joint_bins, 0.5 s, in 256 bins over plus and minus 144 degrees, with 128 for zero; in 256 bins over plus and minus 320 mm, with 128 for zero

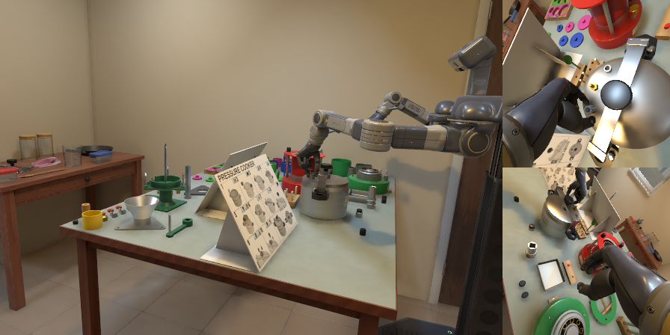R joints 97 90 -63 108 114 -81 -22, 370 -340 290, 0 0 -100, 79 62 0, 25, tips 15 27 124, 23 67 126, 6 67 125, -10 40 66, -21 39 59. L joints 22 92 -85 68 86 -73 10, 582 64 179, -21 16 -96, -78 57 26, 16, tips 14 -25 125, 15 -69 126, 6 -43 67, -10 -41 60, -22 -40 55. Torso joints 558. Base. Camera 369 1457 493, 32 -92 -21, -94 -33 4

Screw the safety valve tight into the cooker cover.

128 128 128 128 128 128 128 67 128 128 128 128 128 128 128 128 128 128 128 128 128 128 128 123 132 122 129 119 117 186 43 128 128 128 128 128 128 128 128 130 128 129 129 128 128 129 129 128 128 128
